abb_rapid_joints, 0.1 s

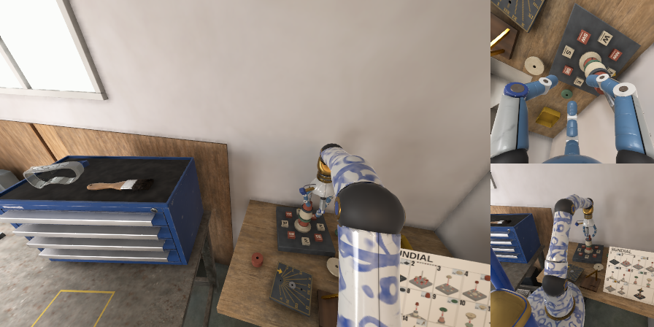R joints -7 33 -10 75 5 73 -5, 591 -1 235, -1 -2 -100, 100 4 -1, 51, tips 0 -34 146, 29 17 147, -29 17 147. Torso joints 575. Base. Camera 26 172 771, 82 19 -53, 23 -97 0
MoveAbsJ [-6.8,33.2,-10.1,74.5,4.6,73.2,-5.4], vmax, fine, tool0;
g_MoveTo 51.0;
Set_thumb [0.0,-33.6,146.4];
Set_index [28.9,16.6,146.9];
Set_middle [-29.1,16.7,146.8];
Set_torso [574.6];
Set_base [0.0,0.0,0.0];

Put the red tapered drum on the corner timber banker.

MoveAbsJ [-6.5,41.7,-8.5,60.0,5.1,79.1,-6.7], vmax, fine, tool0;
g_MoveTo 51.6;
Set_thumb [0.0,-34.2,147.1];
Set_index [29.3,16.8,147.0];
Set_middle [-29.2,16.7,147.0];
Set_base [0.1,0.1,0.0];
